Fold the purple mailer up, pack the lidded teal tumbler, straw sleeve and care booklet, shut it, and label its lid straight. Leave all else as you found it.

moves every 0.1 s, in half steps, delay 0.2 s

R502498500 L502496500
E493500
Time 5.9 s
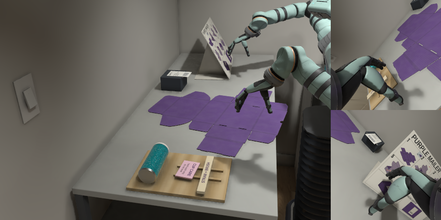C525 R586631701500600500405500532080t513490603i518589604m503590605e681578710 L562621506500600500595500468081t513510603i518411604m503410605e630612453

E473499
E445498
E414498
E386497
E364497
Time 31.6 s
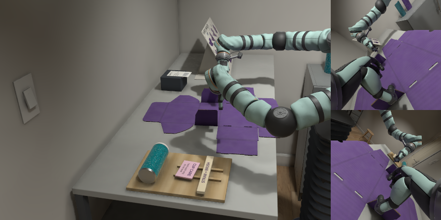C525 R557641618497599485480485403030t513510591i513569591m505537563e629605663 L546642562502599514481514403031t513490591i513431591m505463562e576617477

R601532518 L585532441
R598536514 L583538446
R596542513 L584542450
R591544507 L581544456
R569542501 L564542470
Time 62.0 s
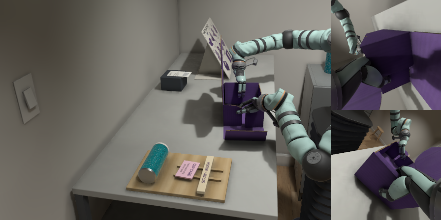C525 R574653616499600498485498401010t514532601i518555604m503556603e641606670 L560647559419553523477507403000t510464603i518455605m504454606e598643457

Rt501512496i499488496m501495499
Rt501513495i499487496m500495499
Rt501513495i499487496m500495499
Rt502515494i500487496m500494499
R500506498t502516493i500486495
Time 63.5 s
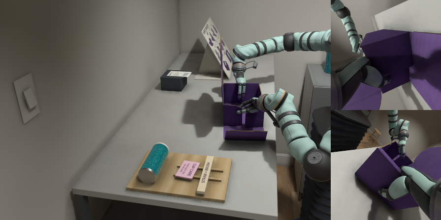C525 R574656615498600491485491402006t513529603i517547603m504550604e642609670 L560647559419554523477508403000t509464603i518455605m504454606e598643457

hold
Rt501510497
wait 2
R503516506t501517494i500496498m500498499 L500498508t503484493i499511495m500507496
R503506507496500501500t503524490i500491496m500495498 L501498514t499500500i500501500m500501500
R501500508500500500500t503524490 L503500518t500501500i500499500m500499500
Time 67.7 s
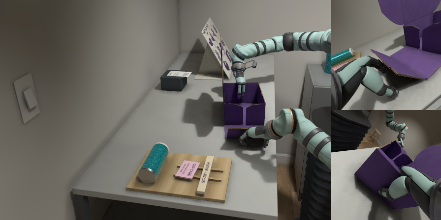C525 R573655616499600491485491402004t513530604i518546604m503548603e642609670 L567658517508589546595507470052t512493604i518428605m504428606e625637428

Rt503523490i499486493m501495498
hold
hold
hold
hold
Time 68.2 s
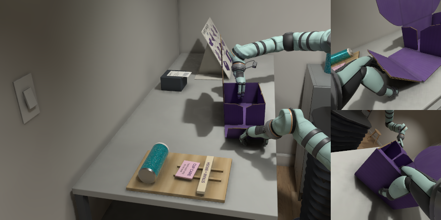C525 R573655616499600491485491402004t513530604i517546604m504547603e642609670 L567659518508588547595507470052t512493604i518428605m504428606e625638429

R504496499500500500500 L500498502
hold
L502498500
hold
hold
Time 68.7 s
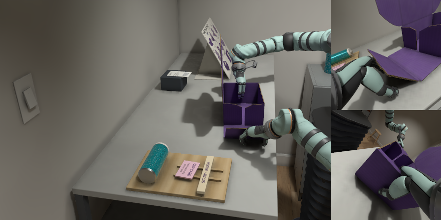C525 R574655616499600492485492401004t513530604i516546604m504547603e642609670 L567659519508588547595507470052t512493604i518428605m504428606e625638429

L503502516
L504506532498500502500e487532531
L505504536
L506498531
R502496500 L506496521
R502496500 L504494511500502502500
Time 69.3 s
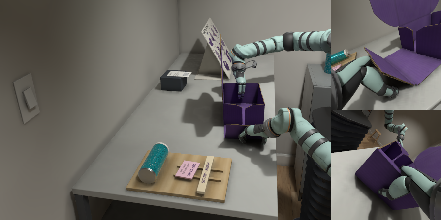C525 R574655616499600492485492401004t513530604i516546604m504547603e642609670 L567660524507588546595508470052t512493604i518428605m504428606e623643434

L503488506500504502500
L503480504500506502500i501500500
L503476504501508504500
L503472504501512506500
L503470507503514507500
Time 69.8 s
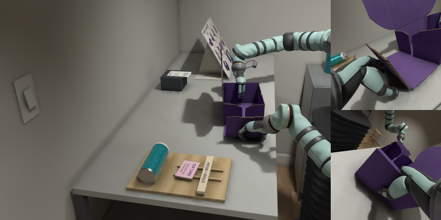C525 R574655617499600492485492401004t513530604i516546604m504547603e642609670 L568658527507588546594509467052t512493604i517429605m504428606e620644436

L503468514504516509500i502499500
L504462520500520510500i502498500
L505456526498524513500
L505448538499532516500i502497500
L505444550499540518500
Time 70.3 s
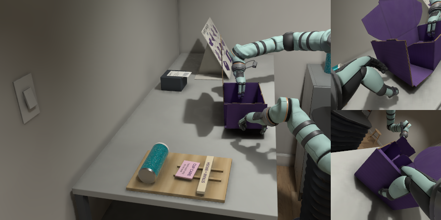C525 R574655617499600492485492401004t512529604i516546604m504547603e642609670 L568650530507589546588517455051t512493604i517430605m504428606e615639435

L503448560498544521500i502497500
L504456566498546523500
L505470568496546523500e442494560
L503480571496548521500e445498567
L500490565493548520500e451492564
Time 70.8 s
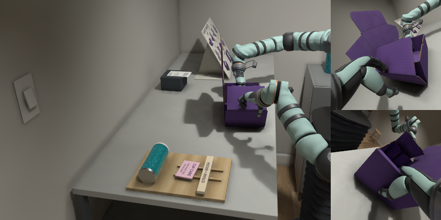C525 R574655617499600492485492401004t512529604i516546604m504547603e642609670 L568637544506591542561529427052t512493604i519428605m504428606e599632443

L498500555492548520500i500499500e458488561
L498508543490548520500i499501500m499499500e466490555
L496514535489548518500
L493524526487544517500i499502500
L491530518485538515500m500499500
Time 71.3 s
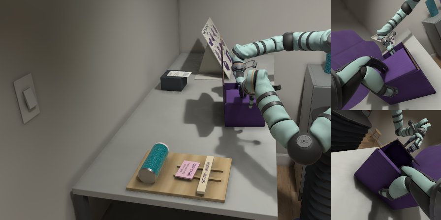C525 R574655617499600492485492401004t512529604i516546604m504547603e642608670 L568636561505595532515530406053t512493604i519427605m504429605e586630460

L494530509485524509500
L498526502489508504500
L502516498
L502504498
hold
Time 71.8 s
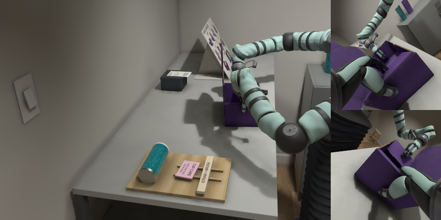C525 R574655617499600492485492401004t512529604i516546604m504547603e642608670 L566644565503598518485518403053t512493604i518428605m503428605e581627470

hold
L507502497498496500500t500498500m500502500
L513506493496494501500t500495500m500505500
L511506492494496501500m501500500
L505506493494498501500t500499500i500501500m501500500
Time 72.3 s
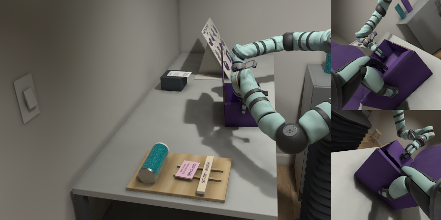C525 R574655617499600492485492401004t512529604i516546604m504547603e642609670 L566645565502598517486517402052t512493604i518428605m503428605e582628469

L501506494496500501500t501494500i500505500m500502500
L501506494496500501500
L500508492496500501500t501494500i500506500m500504500
L502506491494500501500t500495500i500506500m500504500
L502506491t500495500i500506500
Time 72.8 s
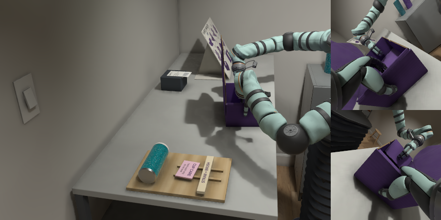C525 R574655617499600492485492401004t512529604i516546604m504547603e642609670 L567648563501599513488513402045t513488605i518430605m504430605e582627468

L500506492496500501500t500496499i500506499m500504499
L500504492496500499500t500496499i500507499m500505499
L501502494496500501500t500496499
Lm500504500
Li499505500
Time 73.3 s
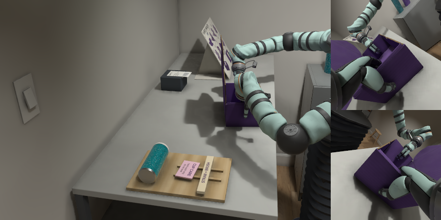C525 R574655617499600492485492401004t512530604i516546604m504547603e642608670 L567650562501600508488509401034t513481604i518435605m504434605e582627468

R502496498500500500500
hold
Lt500497500i500506500m500504500
Lt500496499i500507499m500504499
Lt500494499i500508499m500505499
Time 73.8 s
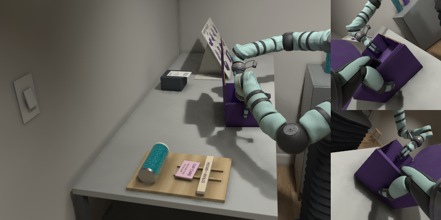C525 R574655616499600493485493401004t512530604i516546604m504547603e642608670 L567650561501600508488508401030t513479604i517436605m504436605e582627468

Lt500493499i500509499m500505499
Lt501492498i500509498m500505499
L502498498t501491498i500510498m500506499
L504500497t501489498i500510498
L503502495498500498500t501488497i500511498m500506499
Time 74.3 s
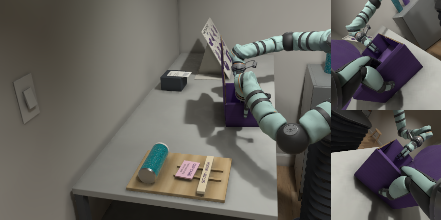C525 R574655616499600493485492401004t512530604i516546604m504547603e642608670 L567650561501600507488507401026t513477604i518439606m503438605e582627468

L501506494496500499500t501487496i499512497
Rt504524490m500494497 L501508494496500501500t501487496i499513497m500507498
L501508494494500501500
L501512494494500501500t501488497i500513497m500507498
L500514492496500501500t501488496i500513496m500507498
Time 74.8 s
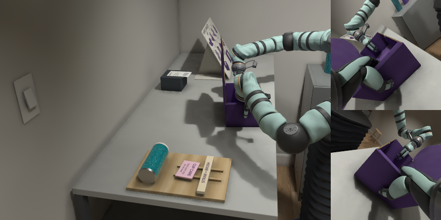C525 R574655616499600493485493401004t512530604i516546604m504547603e642608670 L567652560501600505488505401019t513473602i518441605m503441605e581626468

R502496500 L500512492t501487496i500513496
L501510496t502487495i499512496m500505499
L502508498i499512497
Lt502487495i499512496m501505499
Lt502486495i500513496
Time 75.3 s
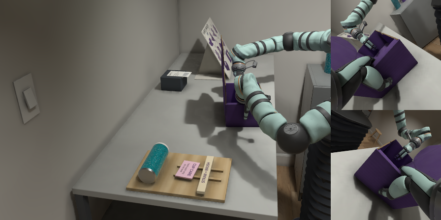C525 R574655616499600493485493401004t512530604i516546604m504547603e642608670 L567653559500600502488502401008t513467601i518447604m503447603e582626467

Lt502485494i500513495m500505499
Lt502483493i500514495m500506499
L502510500500500500500i499514495
L502516498504500499500t502487495i499511496m500503499
L502522498506500499500t501491497i499508498m500502500
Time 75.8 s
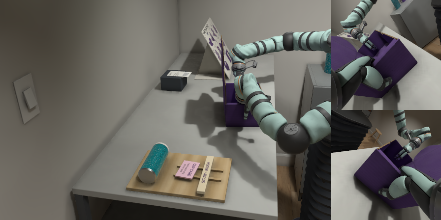C525 R574655616499600493485493401004t512530604i516546604m504547603e642608670 L567654559500600502488502401004t513466601i518450604m504449603e582626467

L502528500506500499500t501492498i499507498
L502526500504500499500t501493498i499506499m500501500
L500526498504500499500t501493498i499504499
L500526498506500499500t501493498i500503499
L500528500508500500500t501494498m500499500
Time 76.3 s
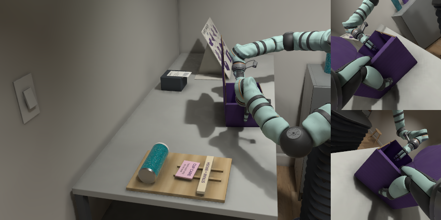C525 R574655616499600493485493401004t512530604i516546604m504547603e642608670 L567655559501600507488507401005t513468603i517451604m504450604e583629466

L500528500510502500500i500502499
L500526500510502498500
L500526500508500499500t501492498
hold
hold
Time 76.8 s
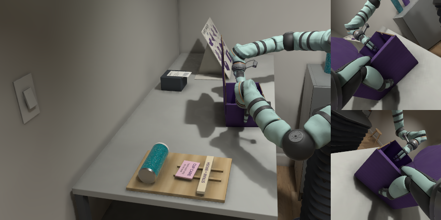C525 R574655616499600493485493401004t512530604i516546604m504547603e642608670 L567656560501599512488512401008t513472603i517453603m504450604e585631466

R499500504492496501500t504518493i501489496m500496498 L502522498t501491498i500499500
R499502506488494502500t501506498i500496498m500498499 L501516496t500498499i500494501m500495501
R499500506490496502500t500499500i499500500m500501500 L499512496t500510501i500484503m500486502
Rt499499500i498501500 L499508496t500518501i500478502m500482501
Rt499499500i499502500m500502500 L501504496t500519501m500485501
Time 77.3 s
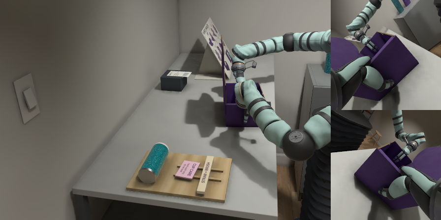C525 R574655616499599489488489401005t513529604i518546604m504547603e642610670 L567656560502599512489512401010t513473604i517452603m504449604e585631466

Rt499498500i500502500m500502500 L501502496t500512500
Rt500493500i500506500m500506501 L499500496
R501500504t500488500i501514500m500512501 L499494496
R501486504t500485500i501518501m500516501 L501480496
R503468504t500486500i501517501m500516501 L501462496
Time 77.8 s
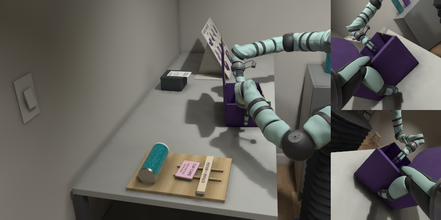C525 R573655617498599488488488401012t512526605i516550604m504551604e642610670 L567656560502599512488512401049t513492605i517430605m503430606e585631466

R504440499i501509500 L502438498
R504420497i501504500m500505500 L504418499
R504414497 L504412499
R502416500 L501416496e479454506
R502430512 L499430484e487464496
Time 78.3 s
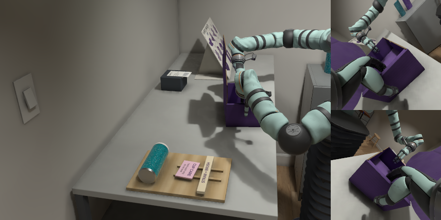C525 R573643617498599487488487402048t512509605i517570605m504570605e642604671 L567643560501599514488514402050t513492605i517430605m503430606e581624465

R504446524 L497446474
R503468518 L500468480
hold
hold
hold
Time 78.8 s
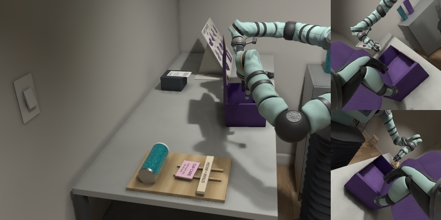C525 R574627621498599487488487402049t512508605i518571605m504570605e643596673 L566627556501599514488514402050t513492605i517430605m503430606e578614462

hold
hold
hold
R502500498
hold
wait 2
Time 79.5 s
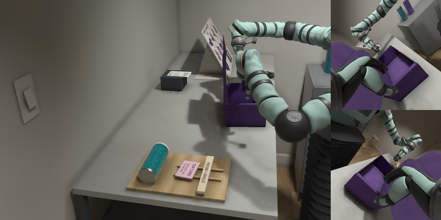C525 R574627621498599487488487402049t512508605i518571605m504570605e643596672 L566627556502599514488514402050t513492605i517430605m503430606e578614462

R505498505500504500500 L503498483500496500500t500505500i500494500m500495499
R511500516500508500500 L503500461500492500500t500507500i500492500m500492499
R518500529500514502500 L504504432498484498500
R520502539500520502500 L505506406498476498500t500504500m500496500
R523502545500522502500 L503506394498474498500
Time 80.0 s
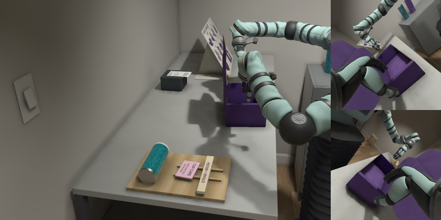C525 R575628624498599487484486402049t512508605i518571605m504570605e645595673 L566627550501599514493514401060t513497605i517424605m503424605e580613458

R523504549500524502500e551480513 L494506393495472497500e565484413
R524506551500526500500 L470506404495466497500
R522506553502524500500 L444508417495460497500
R522506551502524502500 L423508427493458497500
R522506551500524502500 L412506431493456497500
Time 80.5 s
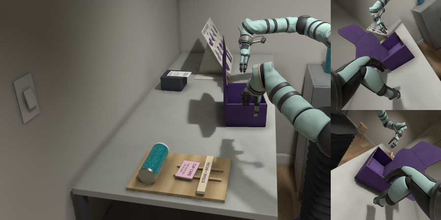C525 R581629637493599488462486408049t512508605i518571605m504570605e660591678 L562629523500599511522511403065t513500605i517422605m503422605e596609434

R524504551500524502500 L410504431496454499500
R524504551500524502500 L410504431496454499500
R524504551500524502500 L408504434494454499500
R524504551500526502500 L408504434494454499500
R524506551500524502500 L408508434496454499500
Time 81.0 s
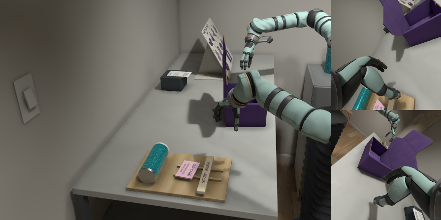C525 R586631652489599490442486420049t512508605i518571605m504570605e674584678 L537632504499600507561506421065t513500605i517422605m503422605e600604429

R523504549500524502500 L409514436496456499500
R523504549502524500500 L413522439494458499500
R523504545502522500500 L422526443494460499500
R516502532500516502500 L443522458496470501500
R512500520500510502500 L465514474496480501500
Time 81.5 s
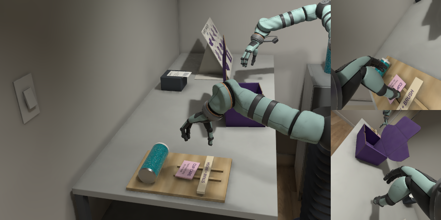C525 R592633666486599494425485435049t512508605i518571605m504570605e683574676 L513636486500600502587501452065t513500605i517422605m503422605e595605434

L483506487
R504498501
hold
hold
hold
L502506500
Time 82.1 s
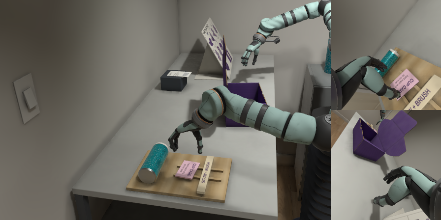C525 R594634670485599495421485440049t512508605i518571605m504570605e685571675 L506639481500600500593500463065t513500605i517422605m503422605e591606438

L502516500
L502532500
L502546502500498502500
L500548502
L502546500
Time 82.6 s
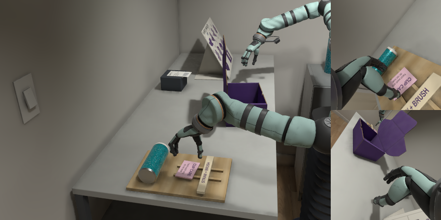C525 R594634670485599495421485440049t512508605i518571605m504570605e685571675 L506645481500600500593500463065t513500605i517422605m503422605e592608438

L502538500
L502530500
L502520498
L502510500
L502504500
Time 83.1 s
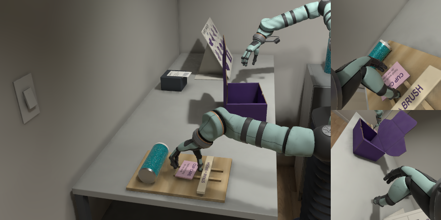C525 R594634670485599495421485440049t512508605i518571605m504570605e685571675 L505657482500600500593500463065t513500605i517422605m503422605e593614439

hold
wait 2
Lt500495500i500505500m500505500
Lt500490500
Lt500496500i500505500m500505500
Lt500496500i500505500m500505500
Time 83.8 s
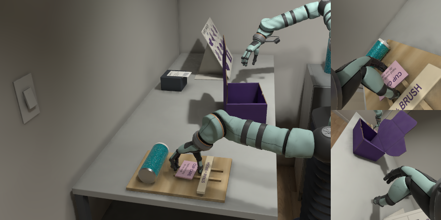C525 R594634670485599495421485440049t512508605i518571605m504570605e685571675 L505658482500600500593500463064t513499605i517423605m503422605e593615439

Lt500497500i500505500m500505500
Li500501500m500501500
Lt500493500i500502500
hold
Lt500493500i500504500m500502500
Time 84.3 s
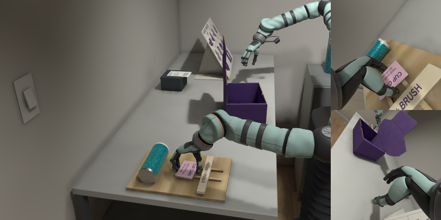C525 R594634670485599495421485440049t512508605i518571605m504570605e685571675 L505658482500600500593500464052t513494605i517429605m503429605e593615439

Li500505500m500503500
hold
hold
L502490500
L502482500
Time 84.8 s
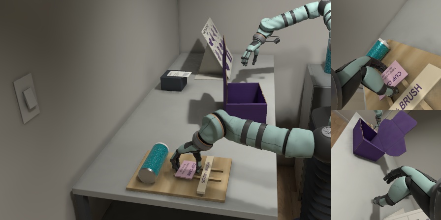C525 R594634670485599495421485440049t512508605i518571605m504570605e685571675 L505658482500600500593500464051t513492605i517429605m503428605e593615439

L502466500
L504446499
L504422499
L508408500
L530416507502508500500
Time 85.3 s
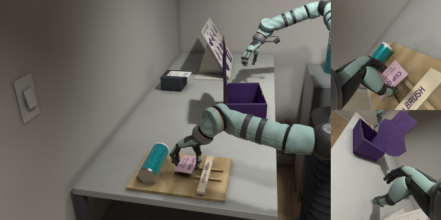C525 R594634670485599495421485440049t512508605i518571605m504570605e685571675 L505651482499600500593501464051t513492605i517429605m503428605e592612439

L554430514504514499500
L577448520504520499500
L594464525504526499500
L599472526506526497500
L592474525506524497500
